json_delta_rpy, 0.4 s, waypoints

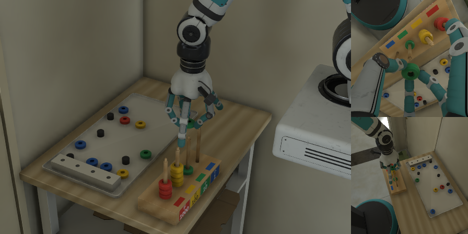R 412 84 200, 0 -1 -100, 100 -6 0, 27, tips 0 -20 145, 89 -29 145, 14 18 145, -12 17 145, -100 -33 140. Base. Camera -53 1099 915, 38 -76 -53, -89 -46 3

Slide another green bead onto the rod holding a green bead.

{"arm": {"position": {"x": -3.0, "y": 1.4, "z": -67.6}, "rotation": {"roll": 0.3, "pitch": 0.3, "yaw": 1.0}, "grip": 0.07, "thumb": {"thumb_x": 0.0, "thumb_y": 12.2, "thumb_z": -6.6}, "index": {"index_x": -0.1, "index_y": 0.0, "index_z": 0.0}, "middle": {"middle_x": -12.1, "middle_y": -9.0, "middle_z": -7.0}, "ring": {"ring_x": 10.0, "ring_y": -6.0, "ring_z": -6.0}, "little": {"little_x": -0.2, "little_y": -0.1, "little_z": 0.2}}, "base": {"forward": -0.1, "left": 0.1, "turn_left": 0.0}}
